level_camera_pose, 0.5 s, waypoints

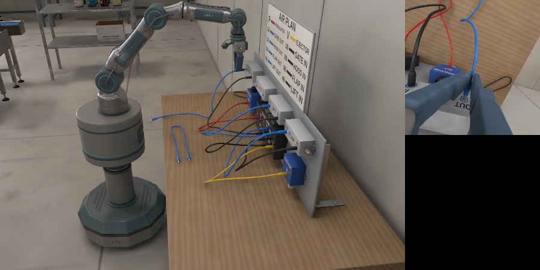R 167 632 1738, 3 100 0, -13 0 99, 7. Base. Camera 1663, -1 50 87, 100 1 0
R542658685503600500487500599007 B500500500

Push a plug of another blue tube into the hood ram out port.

R543658685503600500487500599005
